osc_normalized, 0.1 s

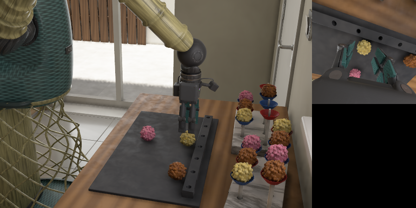R 724 -300 86, 0 0 -100, -3 -100 0, 59. Base. Camera 842 -1386 627, -18 90 -40, 98 20 0

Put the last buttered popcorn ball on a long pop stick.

[0.002, 0.000, -0.053, 0.000, 0.000, 0.000, -0.05, 0.000, 0.000, 0.000]
